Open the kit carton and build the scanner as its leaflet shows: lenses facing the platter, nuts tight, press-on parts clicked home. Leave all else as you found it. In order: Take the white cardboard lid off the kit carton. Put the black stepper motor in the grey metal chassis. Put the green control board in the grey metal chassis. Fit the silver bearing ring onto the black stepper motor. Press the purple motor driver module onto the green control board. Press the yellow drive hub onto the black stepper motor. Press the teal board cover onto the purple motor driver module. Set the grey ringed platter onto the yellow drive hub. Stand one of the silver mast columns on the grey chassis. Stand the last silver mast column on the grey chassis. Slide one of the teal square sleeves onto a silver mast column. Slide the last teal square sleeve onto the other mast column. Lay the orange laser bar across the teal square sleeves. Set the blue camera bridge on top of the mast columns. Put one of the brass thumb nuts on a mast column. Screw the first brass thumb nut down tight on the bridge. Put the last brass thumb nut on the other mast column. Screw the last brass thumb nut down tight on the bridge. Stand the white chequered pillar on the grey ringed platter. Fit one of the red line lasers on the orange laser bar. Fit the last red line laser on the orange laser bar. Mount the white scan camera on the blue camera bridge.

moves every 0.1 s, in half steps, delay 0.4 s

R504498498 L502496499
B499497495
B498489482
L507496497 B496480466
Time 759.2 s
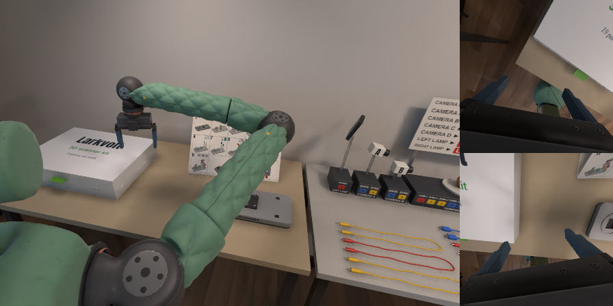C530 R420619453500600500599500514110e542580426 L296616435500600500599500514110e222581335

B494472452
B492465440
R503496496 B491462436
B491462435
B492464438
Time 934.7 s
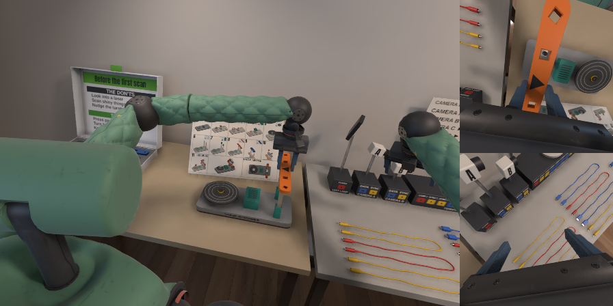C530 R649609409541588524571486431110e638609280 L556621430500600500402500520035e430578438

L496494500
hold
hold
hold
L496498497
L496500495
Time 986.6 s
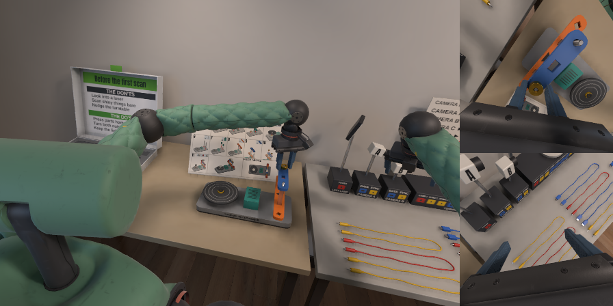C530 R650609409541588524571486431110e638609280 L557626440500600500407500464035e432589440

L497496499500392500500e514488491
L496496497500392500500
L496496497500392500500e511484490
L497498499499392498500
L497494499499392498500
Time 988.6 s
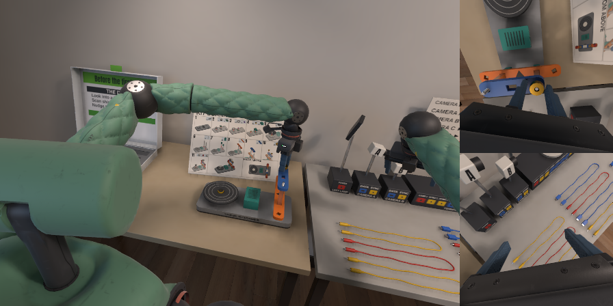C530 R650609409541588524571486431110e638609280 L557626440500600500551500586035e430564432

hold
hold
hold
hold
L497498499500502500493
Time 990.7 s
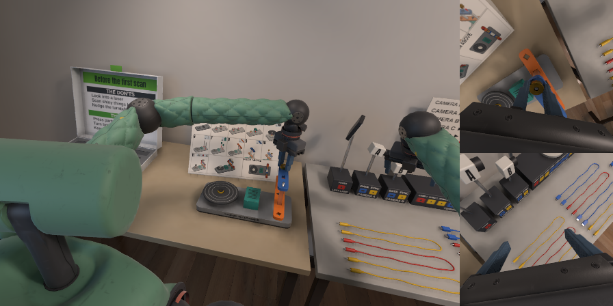C530 R650609409541588524571486431110e638609280 L557626440499600500536501407026e431582439

L498498496500612500500e520526500
L496498497498610501500
L496498497498608501500e517524499
L496498497500610500500
L496498497500608500500e517522499
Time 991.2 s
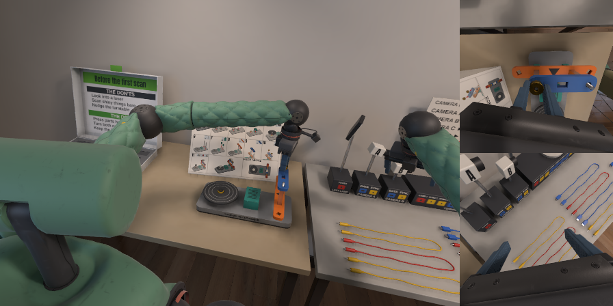C530 R649609409541588524571486431110e638609280 L558626440500600501447501415026e431586440

L497498499498610501500
L497498499498610501500e514522498
L498498496500608500500
L498498496500608500500e516518497
L496498497500610500500
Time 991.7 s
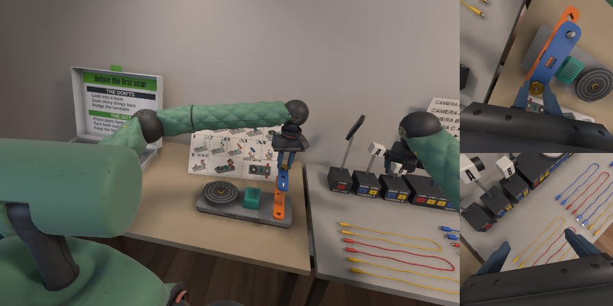C530 R650609409541588524571486431110e638609280 L557626440500600501400500501026e432590441

L496498497499594498500
L497498499497550499500
hold
L498498496
L498498496500500500500
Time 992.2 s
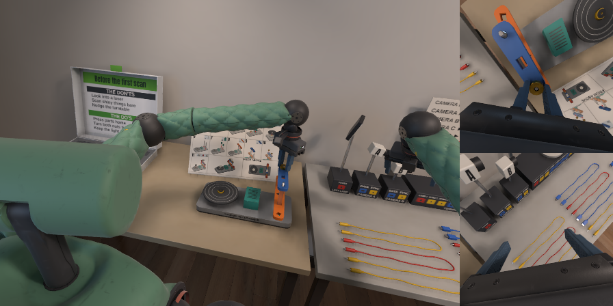C530 R650609409541588524571486431110e638609280 L557626440500600501454499589026e432595441

L498498496500500500510
L496498497499500498509
hold
hold
L499496498500482500500e515498493
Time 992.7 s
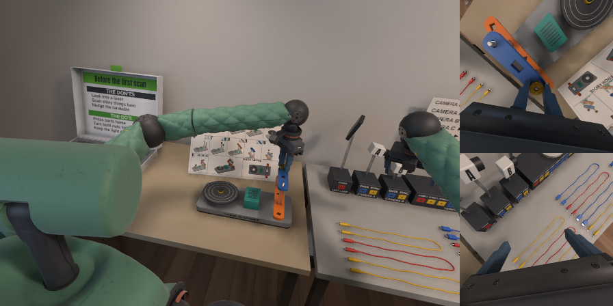C530 R650609409541588524571486431110e638609280 L558626440500600501460499592026e433595441

L499496498500442500500
L497494499500408500500e513494494
L497496499500392500500
L496496497500390500500e515492493
L496498497500390500500
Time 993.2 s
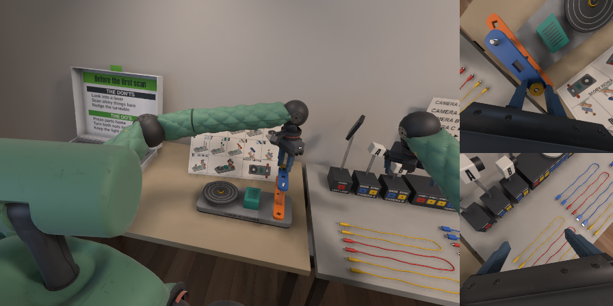C530 R650609409541588524571486431110e638609280 L558627440500600500444500583035e433594441

L497496499500390500500e510492493
L497496499500388500500
L497496499500392500500e515494493
L496496497500390500500
L496496497502392499500e510488493
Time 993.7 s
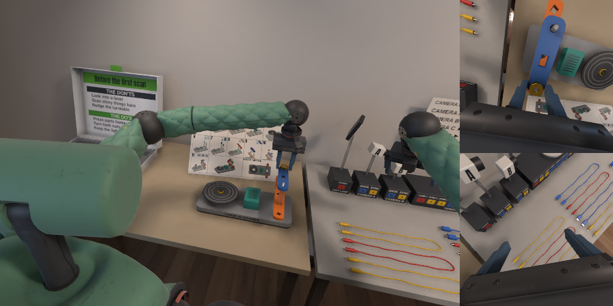C530 R650609409541588524571486431110e638609280 L558627440500600500400500495035e432591441

L497496499502392499500
L497496499500390500500e514488491
L497498499500390500500
L497496499500392500500e512490492
L496496497499392498500
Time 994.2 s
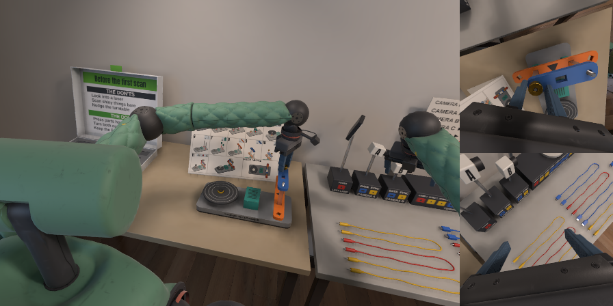C530 R650609409541588524571486431110e638609280 L558626440500600501451501413035e431586440

L496496497499392498500e512488492
L497498499500392500500
L499496498500390500500e515484489
L499496498500390500500
L496494497500390500500e515482489
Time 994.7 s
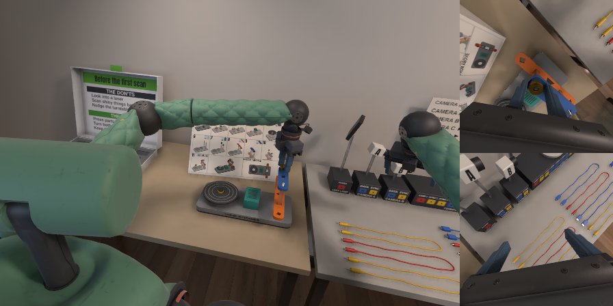C530 R649609409541588524571486431110e638609280 L557627440500600500549500413035e431581439

L496496497500392500500
L497496499500392500500e512482488
L497498499500390500500
L497496499502406499500
L496498497502450499500
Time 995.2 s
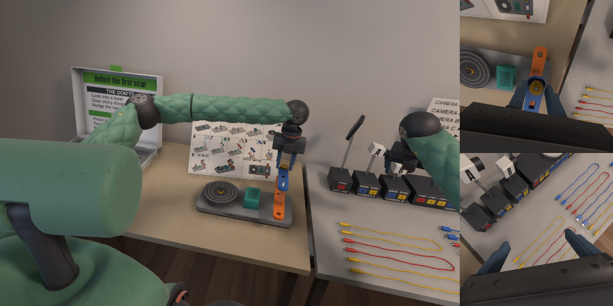C530 R650609409541588524571486431110e638609280 L558626440499600500599500486035e431576437

hold
hold
L497496499500500500484
hold
hold
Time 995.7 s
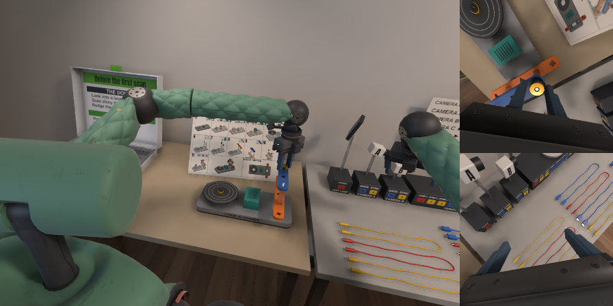C530 R650609409541588524571486431110e638609280 L557627440500600500583500556035e430570435

hold
L497496499499504498500
L497496499499536498492e515514500
L496496497500578500500
L498496496500604500500
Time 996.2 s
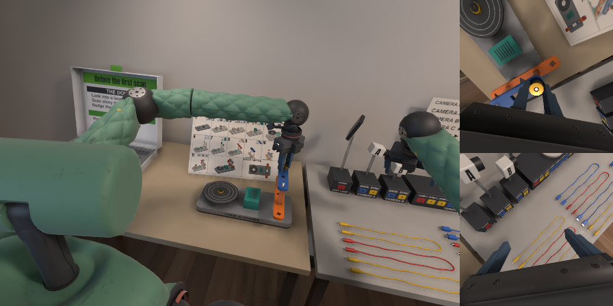C530 R650609409541588524571486431110e638609280 L557627440500600500583500556026e430570435

L497496499500608500500e517540508
L497498499500606500500
L496498497500608500500e518534505
L498496496499608498500
L499496498499608498500e517532503
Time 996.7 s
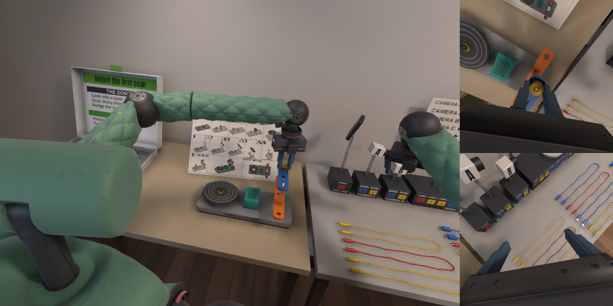C530 R650609409541588524571486431110e638609280 L557627440499600500600501491026e430575437

L497498499500608500500
L496496497500608500500e519530502
L496496497500608500500
L497498499500608500500e518528500
L499498498498606501500
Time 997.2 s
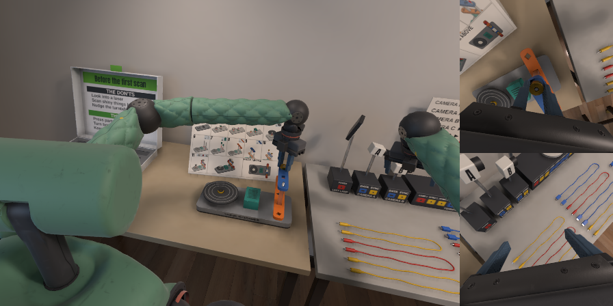C530 R649609409541588524571486431110e638609280 L557627440500600500554500416026e431580438

L498496496498608501500e517526499
L498496496500608500500
L496496497499608498500e513522500
L496496497498610501500
L496496497498608501500
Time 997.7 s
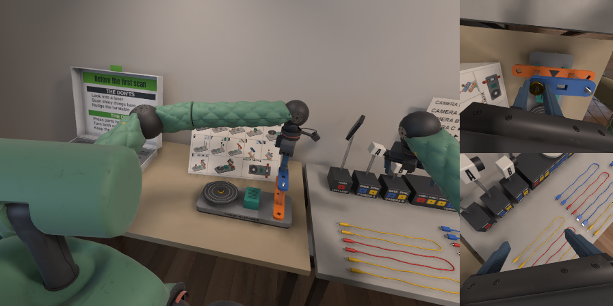C530 R650609409541588524571486431110e638609280 L558627441499600501457500410026e431586440

L496498497500608500500e517522499
L496498497500608500500
L496498497500608500500e514520498
L498498496500608500500
L499498498500594500500e518516496
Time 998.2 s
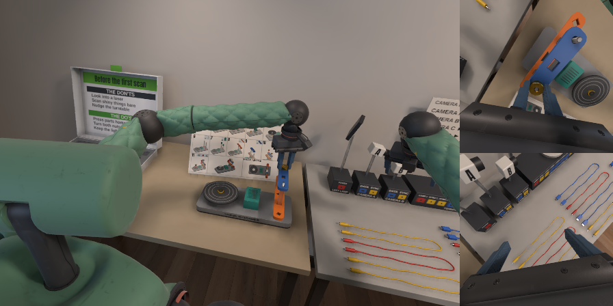C530 R650609409541588524571486431110e638609280 L558627440500600500401500489026e432591441

L497498499500578500500
L497498499500558500500
L497498499500542500500
L498498496500522500500
hold
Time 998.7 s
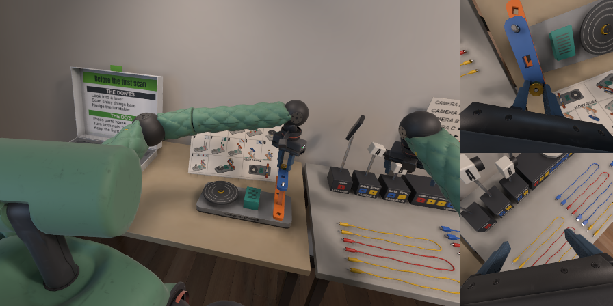C530 R650609409541588524571486431110e638609280 L557627440500600500436500577027e432594441

L496498497499502498500
L497498499
hold
L499498498500502500514
hold
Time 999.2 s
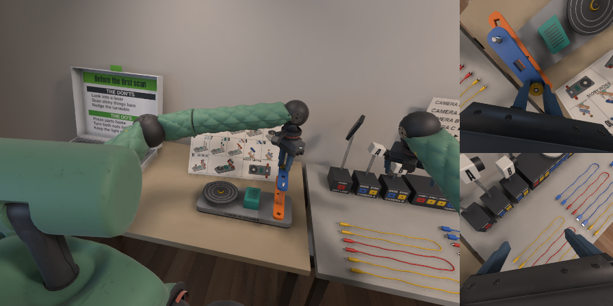C530 R650609409541588524571486431110e638609280 L557627440500600500451500587026e432595441

hold
hold
L496492497
L496472497
L490450498500498500500e511476490
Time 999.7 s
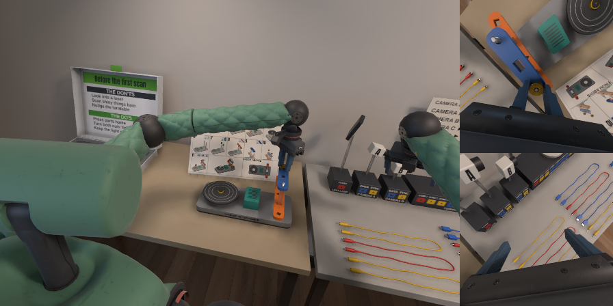C530 R650609409541588524571486431110e638609280 L558627440500600500452500588040e433595441

L463442502500488500500e487470500
L430446506500476500500e447458509
L403474510500472500500e417458517
L390498509500472500500e405482522
L386512511500470500500e404508525
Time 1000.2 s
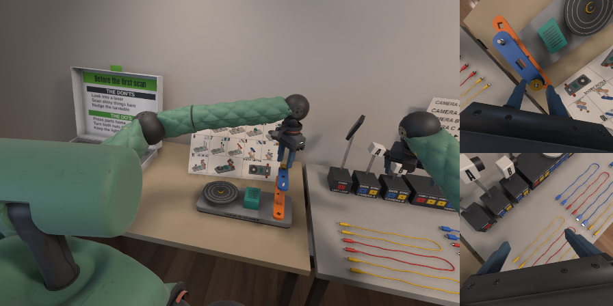C530 R650609409541588524571486431110e638609280 L555619440500600500449500586040e430590441

L388516510498470501500e405518522
L388518510498472501500e403522519
L390518509500472500500e405518513
L390518509500472500500e407518508
L387516509498472501500e402518504
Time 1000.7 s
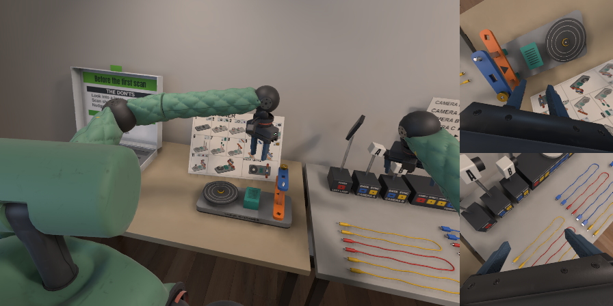C530 R649609409541588524571486431110e638609280 L527618443500600501428500569040e402585447

L387516509498472501500e402518499
L386516511498470501500e401518495
L388518510498470501500e405520491
L388518510501470502500e403518486
L388516510501472502500e403520481
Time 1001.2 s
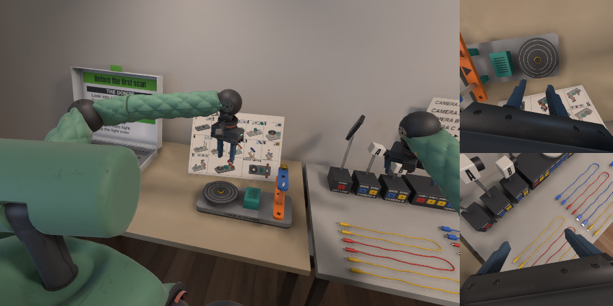C530 R649609409541588524571486431110e638609280 L497623446501600500412500548040e371588448

L386516511500472500500e400520476
L390516509498472501500e403520472
L387516509498472501500e405520467
L388516510500472500500e405522462
L390516509500472500500e410520458
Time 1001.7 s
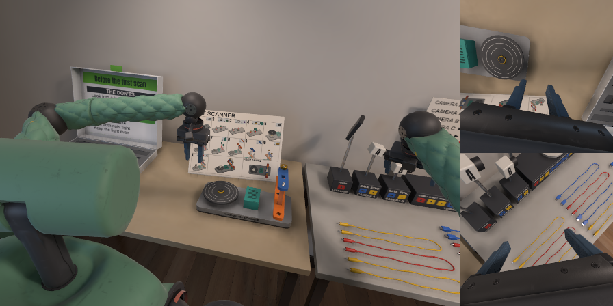C530 R649609409541588524571486431110e638609280 L470628449500600501403500525040e348591444

L388516510500470500500
L388518510500470500500
L388516510498472501500
L385518509498472501500e418522441
L388516510501472502500e420516438
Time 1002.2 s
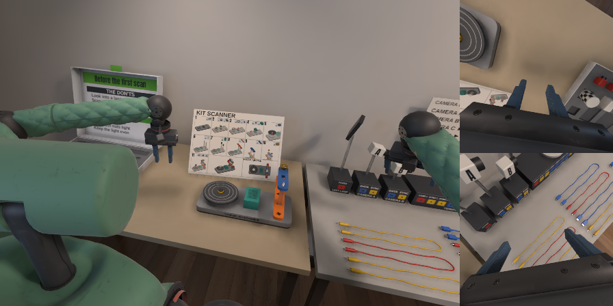C530 R649609409541588524571486431110e638610279 L437634452501600500400501495040e314597430

L386516511501470502500e423518434
L391516509500472500500e433524436
L390518509500472500500e432520430
L386518511500472500500
L390516509500472500500
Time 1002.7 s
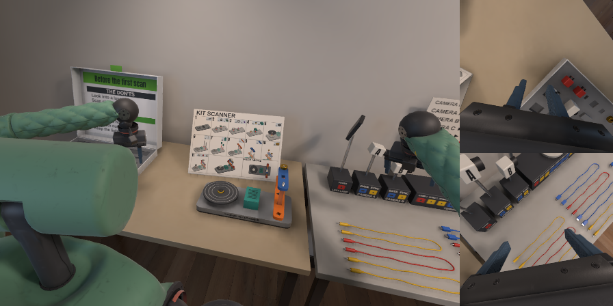C530 R649609409541588524571486431110e638609279 L410638455500600500404500471040e294602416

L390516509501470502500
L386516511501470502500
L388518510500472500500
L388518510500472500500
L390516509500472500500
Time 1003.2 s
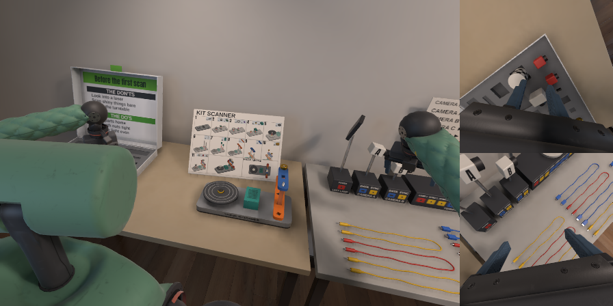C530 R649609409541588524571486431110e638610279 L380644458501600500415501447040e275608395

L388518510500472500500
L388518510501472502500
L391516511501472502500
L407518508500474500500
L421520506500478500500
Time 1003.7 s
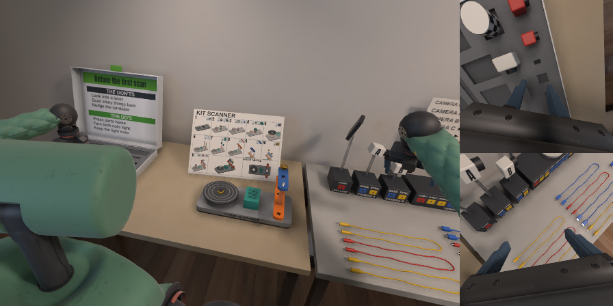C530 R649609409541588524571486431110e638609280 L347649461501600500435500424040e260614371

L447522505501484502500
L472524502501490502500
L489514501
L496502497500498500500
hold
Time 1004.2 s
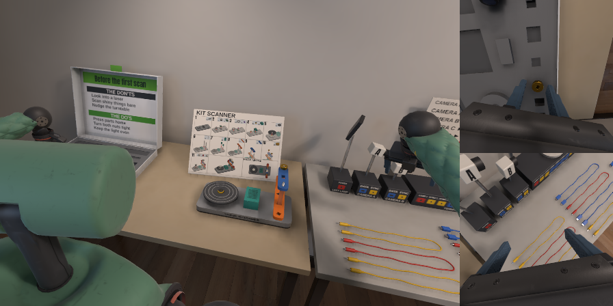C530 R649609409541588524571486431110e638609280 L324655463500600500453500412040e255616358

L499498498
hold
hold
L502498499
hold
hold
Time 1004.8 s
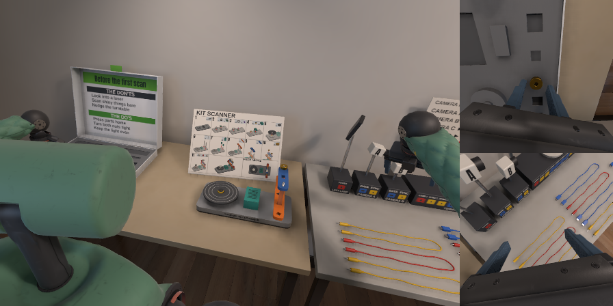C530 R649609409541588524571486431110e638609280 L323657463500600500455500411040e255617357

hold
L499510498
L501520497
hold
hold
L499502498
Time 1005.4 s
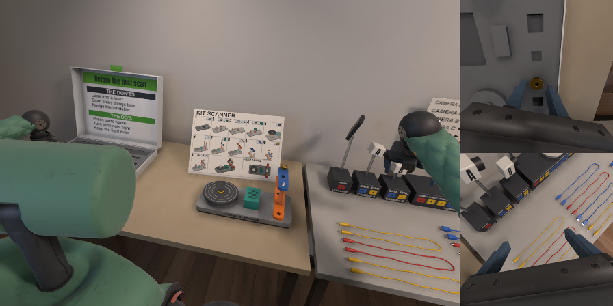C530 R649609409541588524571486431110e638609280 L323658463500600500455500411040e255617357

L499508498
L499506498
hold
hold
hold
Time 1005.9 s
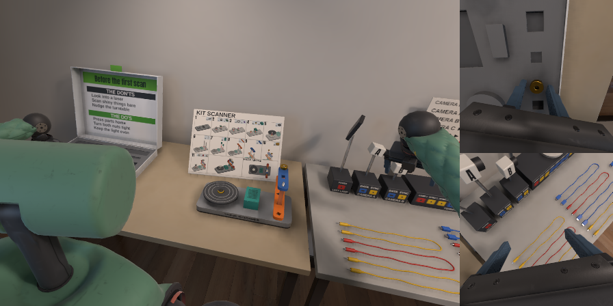C530 R649609409541588524571486431110e638609280 L323661463500600500455500411040e255617357

hold
L499498498500500500480
hold
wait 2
L500488500
L500470500500498500492
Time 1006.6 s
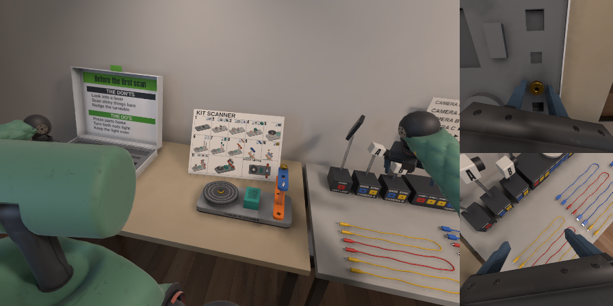C530 R649609409541588524571486431110e638609280 L323662463500600500455500411029e255617357

L518450496500490500500
L551438487500476500500
L579444481500466500500
L597460477500464500500e521486554
L605474475500464500500e525484559
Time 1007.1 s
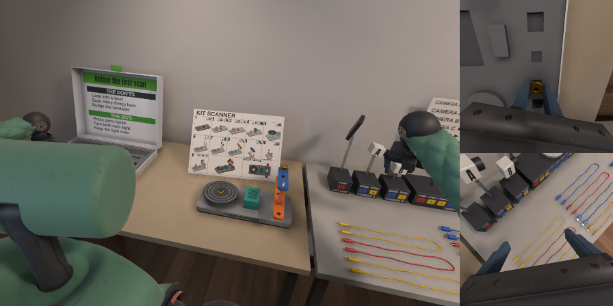C530 R649609409541588524571486431110e638609280 L324656463500600500458500409027e256616358

L607480474500462500500e528486564
L607482474499462498500e532490569
L607480474499464498500e539484574
L609482473499464498500
L607480474500464500500
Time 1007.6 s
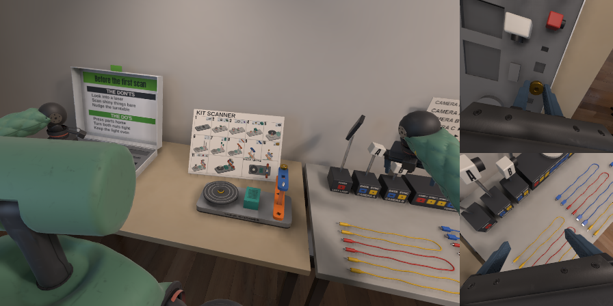C530 R649609409541588524571486431110e638609279 L347647458499600500486500401027e259614368

L605482475500464500500
L604482476499464498500
L607482474499462498500e563478583
L604482476499462498500e565470578
L604482476499464498500
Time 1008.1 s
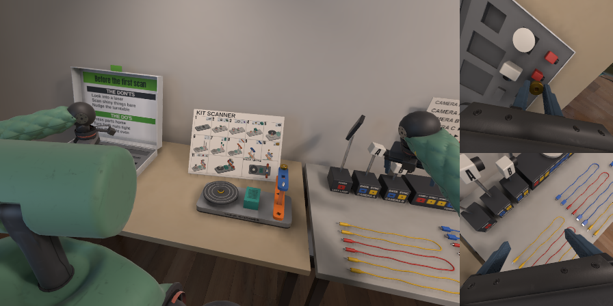C530 R649609409541588524571486431110e638609280 L379642452499600500524500403027e271609391

L605480475502464499500
L605480475502464499500
L607480474499462498500e590472575
L605482475499462498500e592468570
L605480475499464498500e597468565
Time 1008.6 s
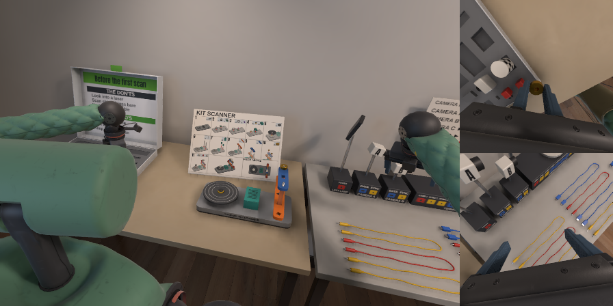C530 R650609409541588524571486431110e638609280 L409638446499600500556500417027e289602412

L605480473499464498500e601468561
L605482475502462499500
L604480476502464499500
L605482475499464498500
L603482474499464498500e608468538
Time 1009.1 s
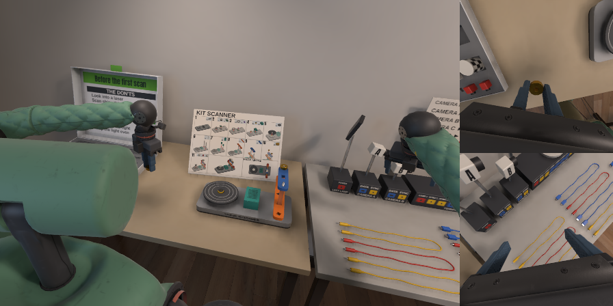C530 R650609409541588524571486431110e638609280 L435634440500600499579500438027e308595426

L601480475502464499500e612464532
L601478475502464499500e612468527
L607480474499462498500e615470524
L605480475499462498500e616470517
L605480475502464499500e616472512
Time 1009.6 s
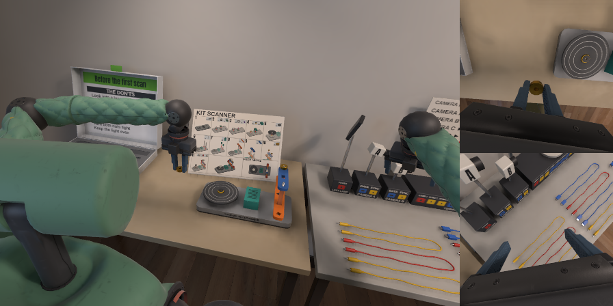C530 R650609409541588524571486431110e638609280 L464630434499600500595501469027e336585439

L605482475502464499500e616474508
L604480476501464497500e613474500
L604480476501464497500e615476495
L603480474501464497500e615478491
L605480475499464498500e617478485
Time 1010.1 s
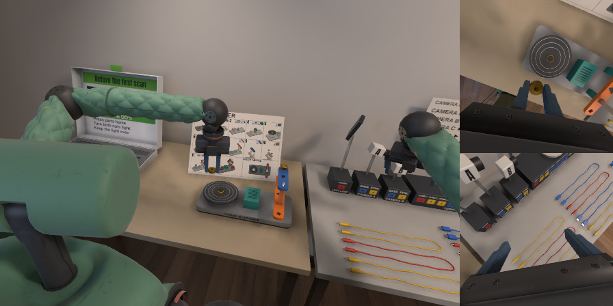C530 R650609409541588524571486431110e638609280 L497624427499600500600501507027e372574444

L605480475500464500500
L604482476502464499500
L605480475502462499500
L597484477501464497500
L585492478501470497500e594494469
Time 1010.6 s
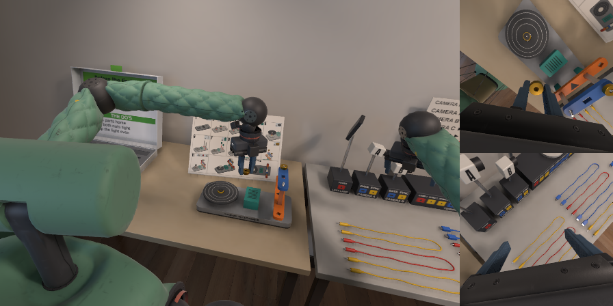C530 R650609409541588524571486431110e638609280 L523620421499600499593501537027e395567442

L561504485501478497500e573500477
L533516491502484499500
L512516497500490500500
L500508500
hold
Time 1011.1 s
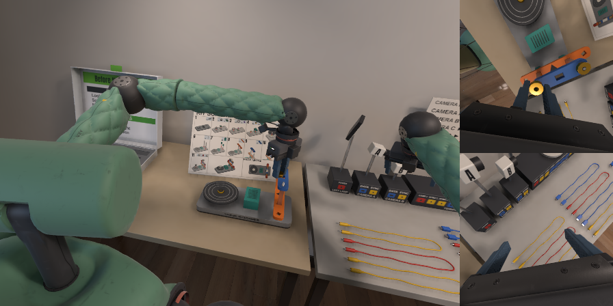C530 R650609409541588524571486431110e638609280 L550618415500600500576500565027e424561433

hold
L498496496
hold
hold
L495496498
